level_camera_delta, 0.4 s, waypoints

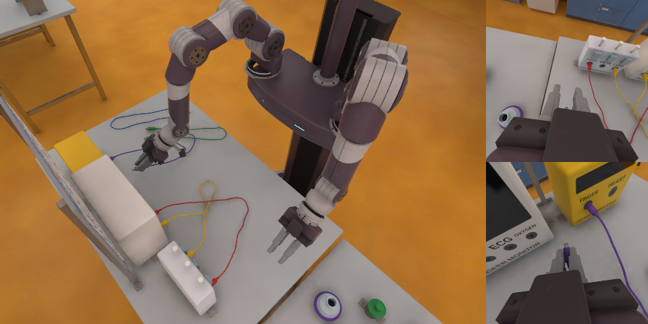R -351 903 643, -69 67 -27, -36 0 93, 13. L 108 782 281, -54 68 -50, -68 0 73, 28. Base. Camera 966, 2 80 59, 100 -2 0

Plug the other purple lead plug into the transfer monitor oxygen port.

R512452461500461500487 L500500500500500500500 B500500500
